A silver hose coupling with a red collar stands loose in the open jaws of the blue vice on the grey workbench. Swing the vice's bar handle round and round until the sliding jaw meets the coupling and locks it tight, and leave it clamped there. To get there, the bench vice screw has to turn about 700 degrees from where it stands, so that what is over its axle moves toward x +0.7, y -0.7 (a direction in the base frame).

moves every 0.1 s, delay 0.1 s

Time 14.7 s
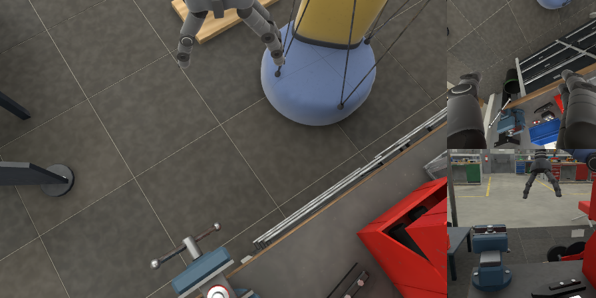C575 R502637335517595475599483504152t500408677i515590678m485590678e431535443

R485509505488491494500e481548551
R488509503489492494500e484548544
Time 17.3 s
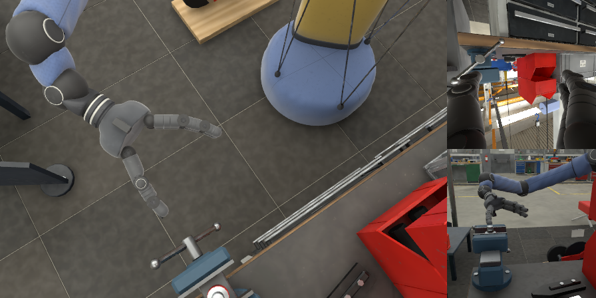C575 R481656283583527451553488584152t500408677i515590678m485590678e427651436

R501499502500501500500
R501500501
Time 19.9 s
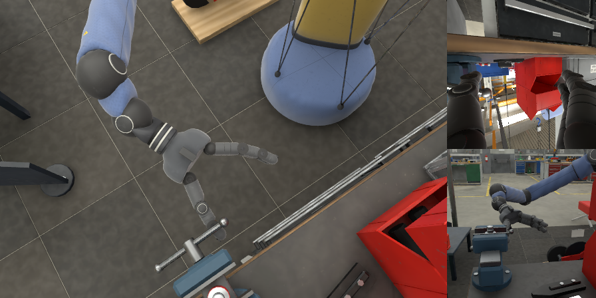C575 R509664273582527449555487583152t500409677i515590678m485590678e437665425

R469468478
R463483473
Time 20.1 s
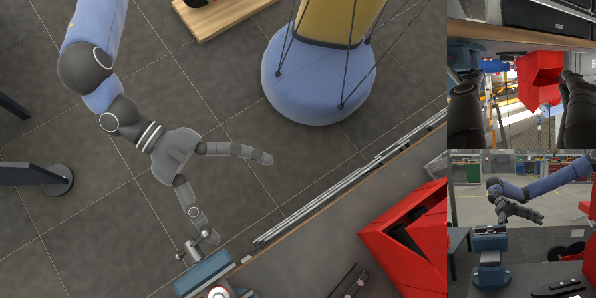C575 R503655270582527450555487583152t500410678i515590678m485590678e435661421

R461501472t500498499
R463519474
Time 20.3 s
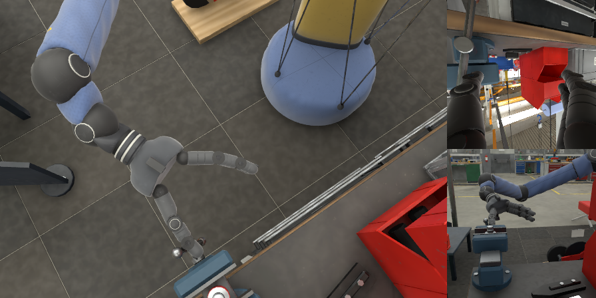C575 R495653264583526450554487583152t500411678i515590678m485590678e435656416

R471534480t500497498
R483544488t500496498
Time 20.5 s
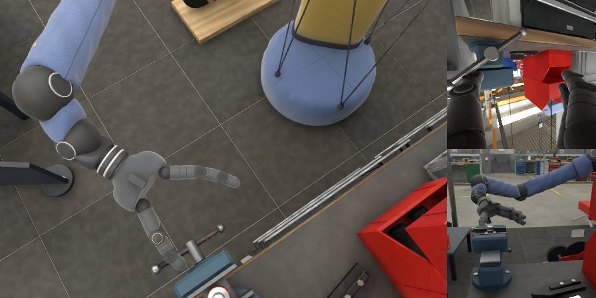C575 R488658258583526450554488583152t500411678i515590678m485590678e435653410

R498549498
R513548507
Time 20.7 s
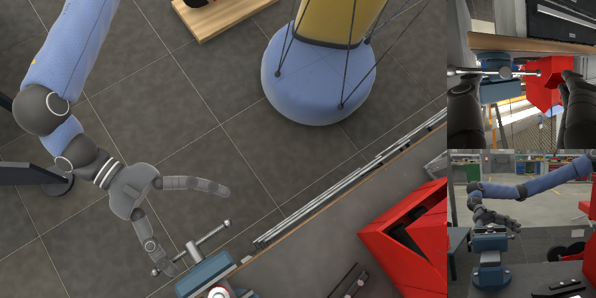C575 R485668256583526451554488584152t500409677i515590678m485590678e437654407

R526540516t500498499
R536528523
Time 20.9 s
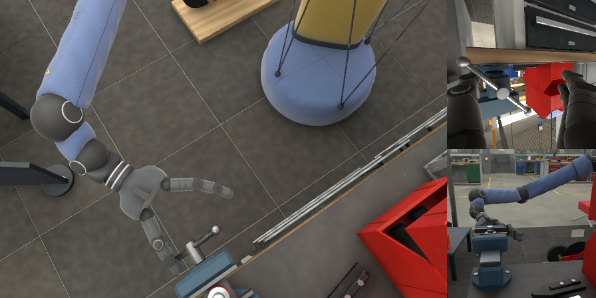C575 R488677258583526450554488583152t500406676i515590678m485590678e438658409

R542511527t500501500e504524528
R544493528e503518526
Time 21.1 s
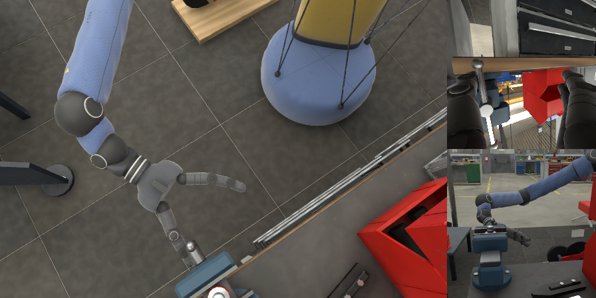C575 R496682263582527450554488583152t500405675i515590678m485590678e439663415

R539476524t500504502e500509519
R529462518t500504502
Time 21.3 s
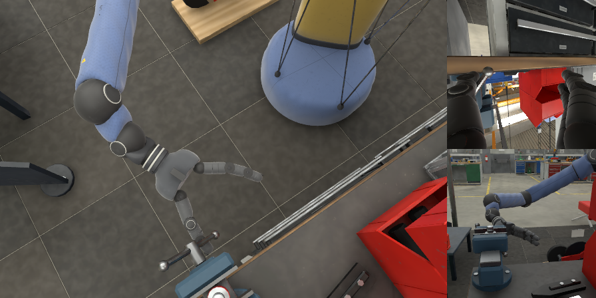C575 R505680269582527450555488583152t500405675i515590678m485590678e439667421

R516453509t500504502
R502449499t500504502
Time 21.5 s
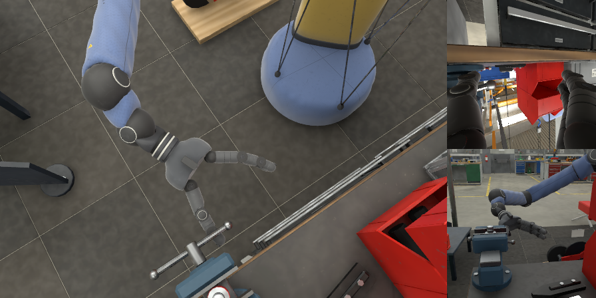C575 R510671272582527449555488583152t500407676i515590678m485590678e438667424

R488454490
R479465484
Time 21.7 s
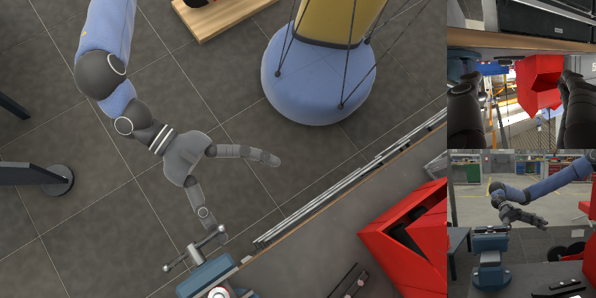C575 R509661271582527449555487583152t500409677i515590678m485590678e437664423

R474477482
R474488482t500498500
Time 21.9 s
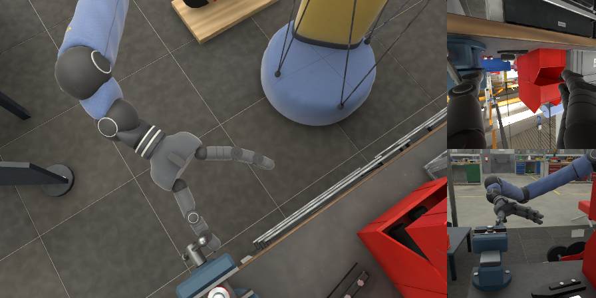C575 R504654267582527450554487583152t500411678i515590678m485590678e436660418

R477496484t500497499
R481501487
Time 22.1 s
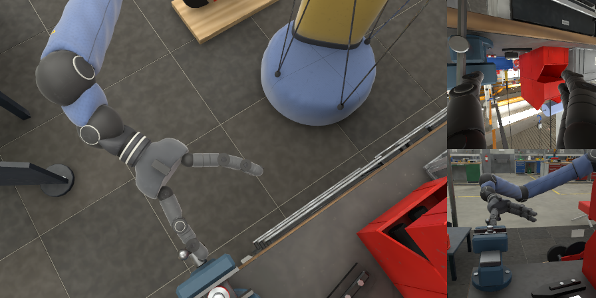C575 R498653264583526450554487583152t500411678i515590678m485590678e436657414

R486504490t500497498
R490506493
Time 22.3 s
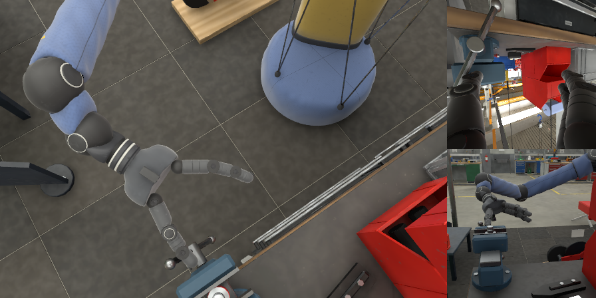C575 R494653261583526450554488583152t500410678i515590678m485590678e436655412

R494504496t500497498
R498502499
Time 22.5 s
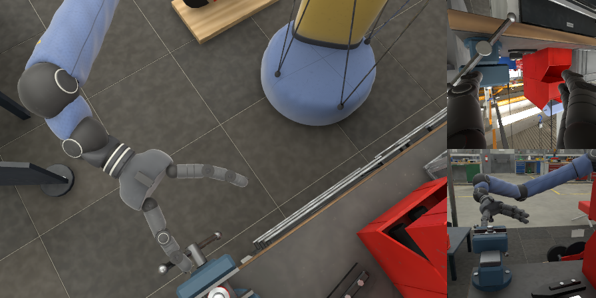C575 R492654259583526450554488583152t500409677i515590678m485590678e436654410

hold
hold
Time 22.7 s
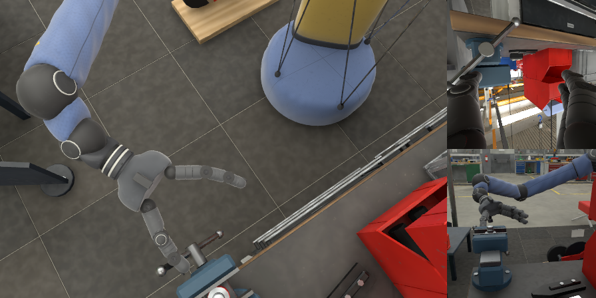C575 R492654259583526450554488583152t500408676i515590678m485590678e436654410

R501500500t500498499
R499501499
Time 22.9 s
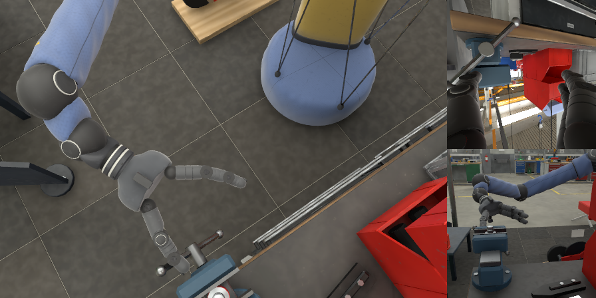C575 R492654259583526450554488583152t500408676i515590678m485590678e436654410

R498503498
R497504498t500498500
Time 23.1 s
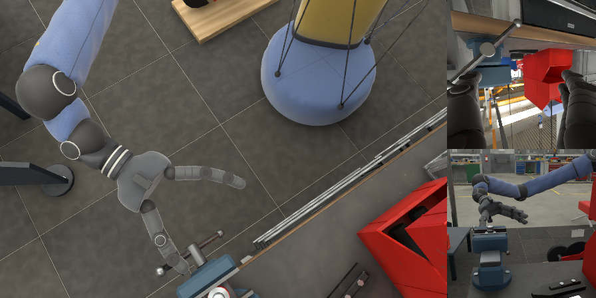C575 R492655259583526450554488583152t500408676i515590678m485590678e436654409

R497504498
R497503498
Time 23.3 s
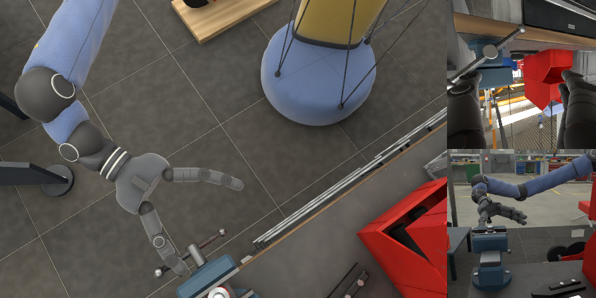C575 R491656258583526450554488583152t500408677i515590678m485590678e436654409

R497503498
R497504498
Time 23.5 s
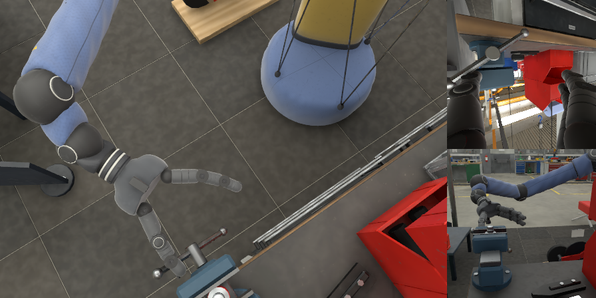C575 R490656257583526450554488583152t500408677i515590678m485590678e436653408

R497505498
R497505498t500497498
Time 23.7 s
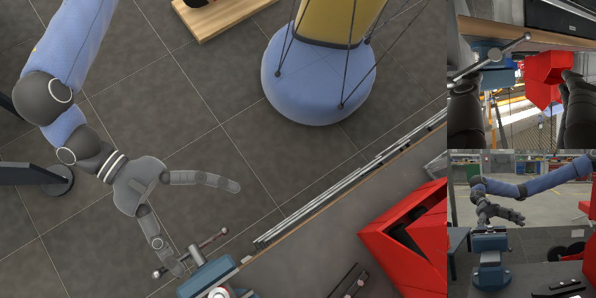C575 R489657257583526450554488583152t500410678i515590678m485590678e436653408

R498506498t500496497
R498507498t500494497
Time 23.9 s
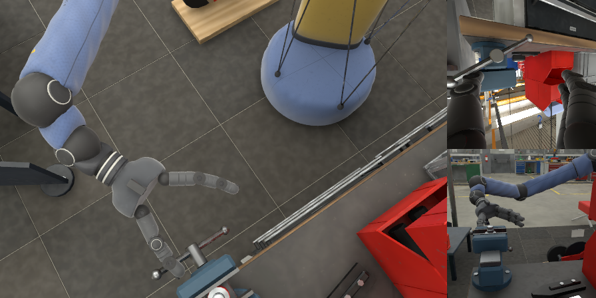C575 R489657257583526450554489584152t500412678i515590678m485590678e436653408

R497508498t500492496
R497509498t500490496
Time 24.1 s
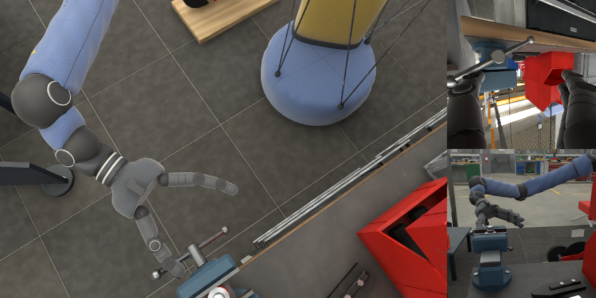C575 R488658256582526450554490584152t500414679i515590678m485590678e436653407

R496511498t500488495
R496512498t500486494
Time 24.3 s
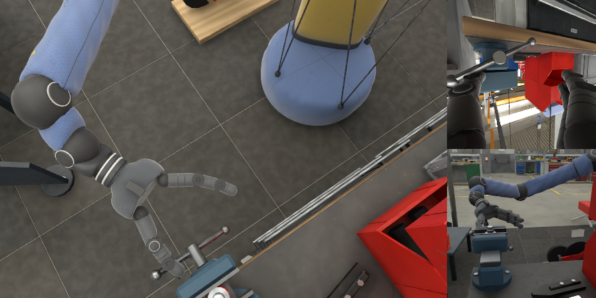C575 R488658256582526450554491584152t500415679i515590678m485590678e436653407

R496513497t500485493
R496514497t500483492
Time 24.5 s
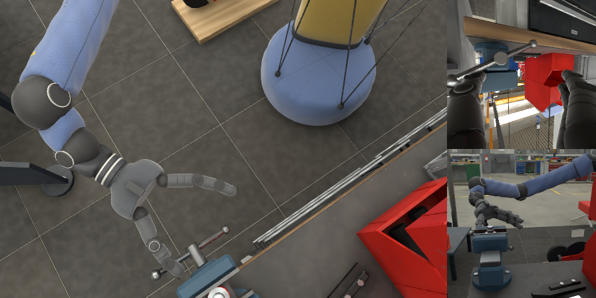C575 R488659256582526450554493584152t500415679i515590678m485590678e436653407

R501501500500500500500t500481491
Rt500479490
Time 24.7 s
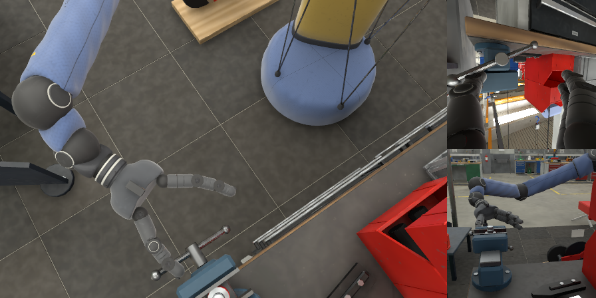C575 R488659256582526449554494584152t500416679i515590678m485590678e437653407

Rt500482491
R500501501
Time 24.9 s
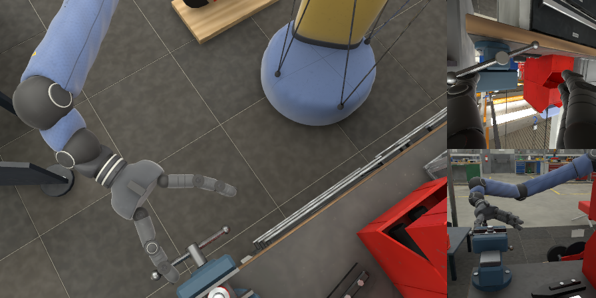C575 R488659255582526449553496585152t500405674i515590678m485590678e436653408

Rt500491496
Rt500493497
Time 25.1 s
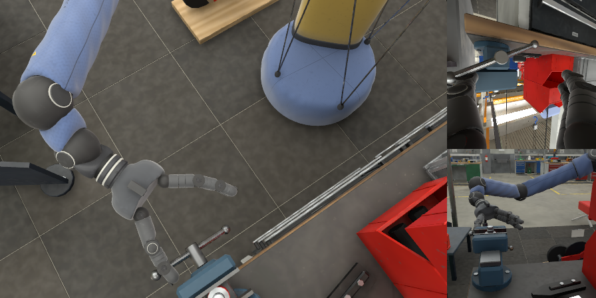C575 R488659256582526450553496585152t500402673i515590678m485590678e436653407

Rt500496498
R500500503505502497500t500498499
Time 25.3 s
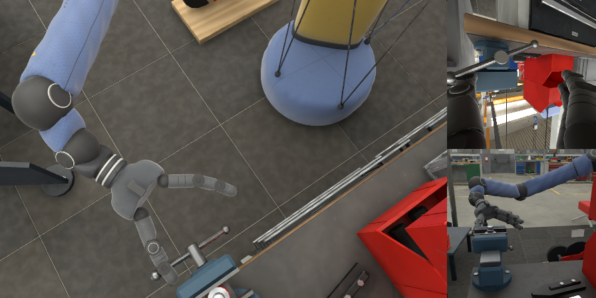C575 R488659256582526450553495585152t500401673i515590678m485590678e436652407

R502496508508503495500t500499499
R500494517509503495500t500500499
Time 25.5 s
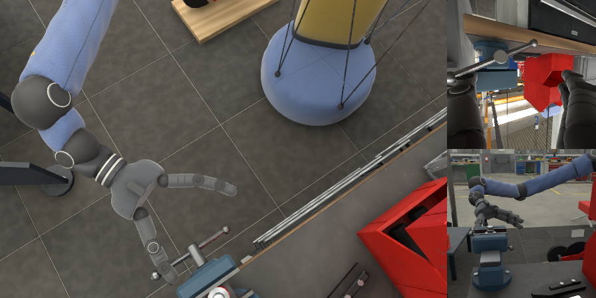C575 R488658256583526450553493584152t500401673i515590678m485590678e436652407

R493495528t500502501
R484494536t500502501
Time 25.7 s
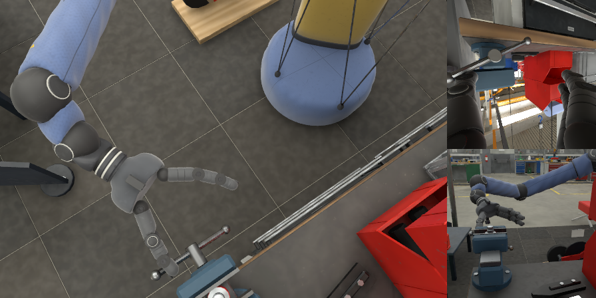C575 R488656260582527450554487583152t500402674i515590678m485590678e435653410

R478491541503501500500t500502502
R478483539504500502500t500504502
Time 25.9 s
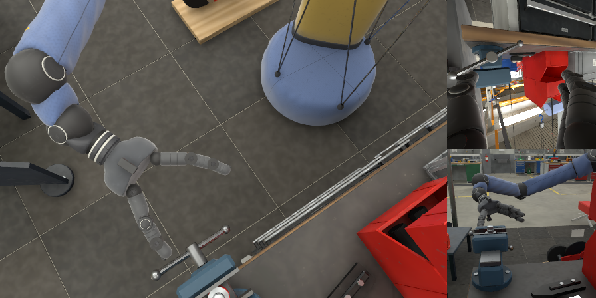C575 R483655268582527450555486582152t500403674i515590678m485590678e432652417

R481476533506499503500t500504502
R485470526508499504500
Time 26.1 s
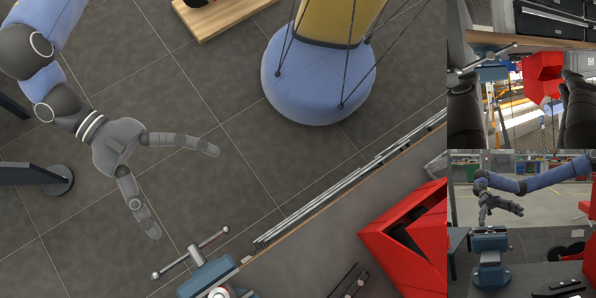C575 R479651275581530450556484582152t500406676i515590678m485590678e429649425

R489465520509499505500
R492464515508499506500t500501500e489460496
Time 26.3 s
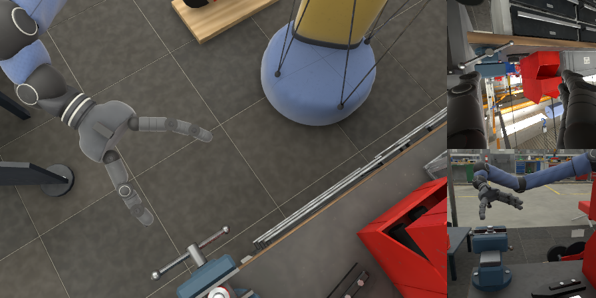C575 R476645280580536452556481581152t500407676i515590678m485590678e426643427

R495466510508499506500e491460491
R497468507507500505500e494467487
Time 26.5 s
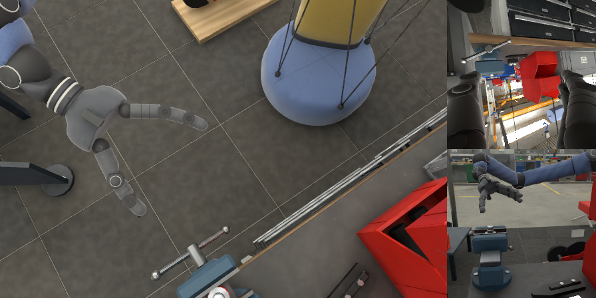C575 R474638283579541455557479580152t500408676i515590678m485590678e424635427

R500473504507500504500e497473485
R500478502505499504500e497472486
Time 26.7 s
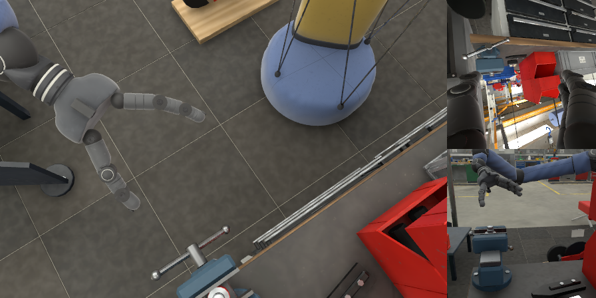C575 R473632284577546457558477578152t500408676i515590678m485590678e422628425

R501488501503499503500
R501496501501500501500
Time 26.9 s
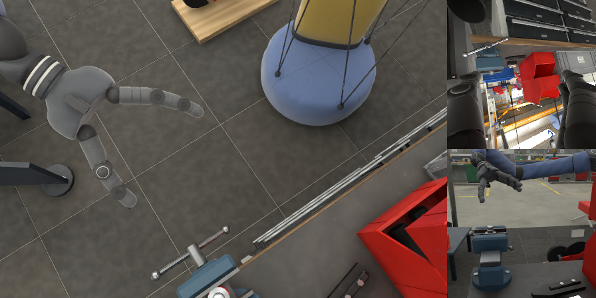C575 R473628284577550459558476578152t500408676i515590678m485590678e422623423

hold
hold
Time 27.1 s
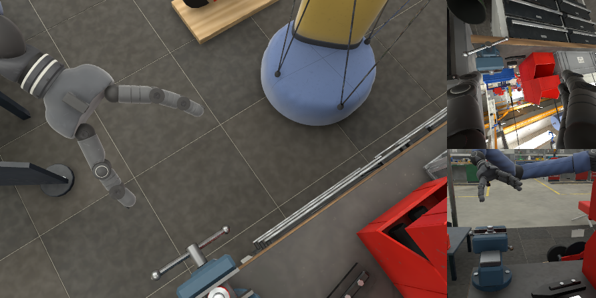C575 R473627284576550459558475578152t500408676i515590678m485590678e422621422

hold
R502500501
R503500501
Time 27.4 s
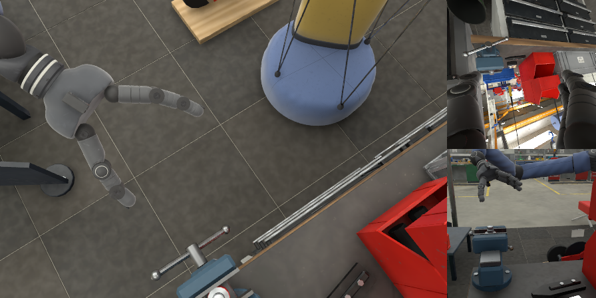C575 R473627284576550459558475578152t500408676i515590678m485590678e422621422

R503500501
hold
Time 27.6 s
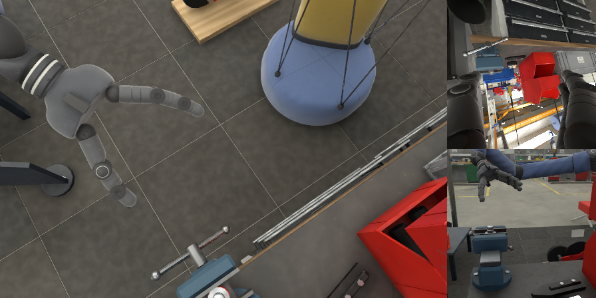C575 R473627284576550459558475578152t500408676i515590678m485590678e422621422

hold
hold
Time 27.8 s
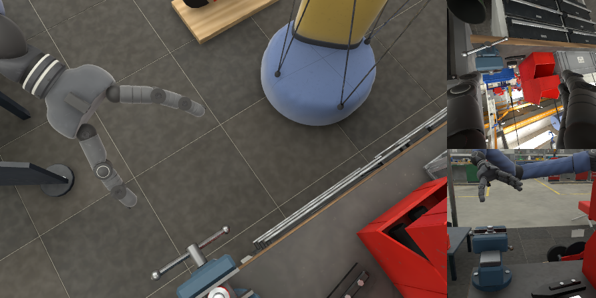C575 R473627284576550459558475578152t500408676i515590678m485590678e422622422

hold
hold
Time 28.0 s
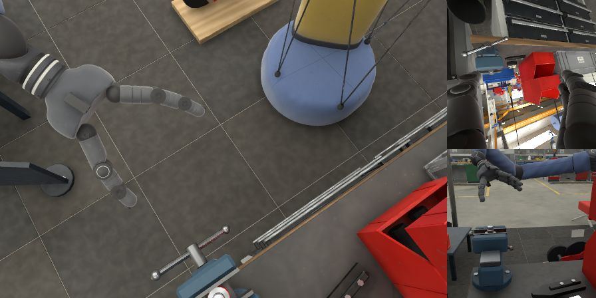C575 R473627284576550459558475578152t500408676i515590678m485590678e422622422

hold
hold
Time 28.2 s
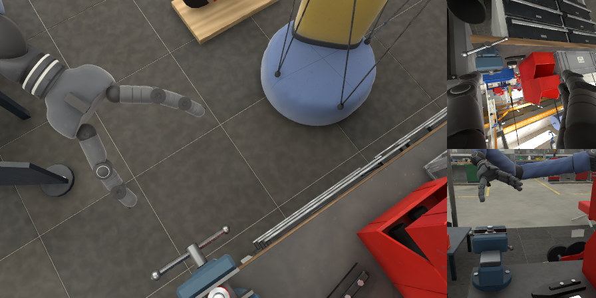C575 R473627284576550459558475578152t500408676i515590678m485590678e422622422

hold
hold
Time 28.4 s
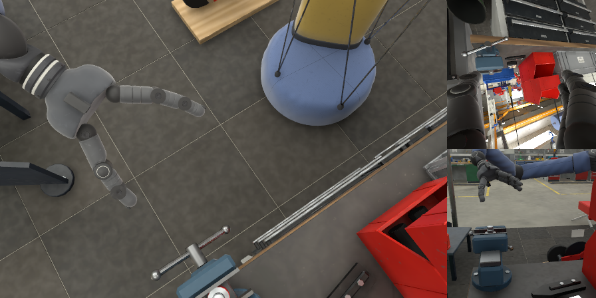C575 R473627284576550459558475578152t500408676i515590678m485590678e422622422

done
